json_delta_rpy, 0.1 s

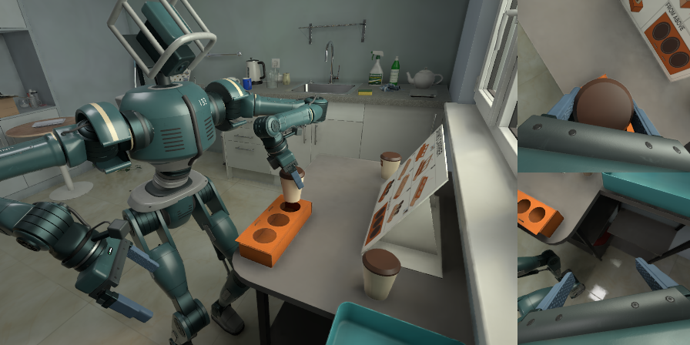R 398 -320 165, 32 47 -82, 83 -56 0, 110. L 339 224 157, 19 38 -91, 87 -49 -2, 82. Base. Camera 837 -448 589, -63 64 -44, 73 68 -5

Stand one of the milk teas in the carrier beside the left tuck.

{"left": {"position": {"x": -0.8, "y": -0.5, "z": -0.9}, "rotation": {"roll": 0.0, "pitch": 0.0, "yaw": 0.4}, "grip": 0.71}}
